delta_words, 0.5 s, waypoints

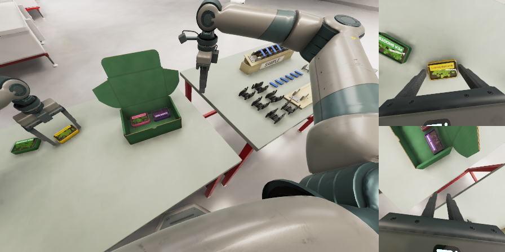R 61 378 511, 0 100 0, 23 0 97, 30. L -584 535 367, 0 100 0, 55 0 83, 106. Base. Camera 555, 0 79 61, 100 0 0

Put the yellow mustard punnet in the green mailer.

R right 0 L left 1 close 28 B500500500
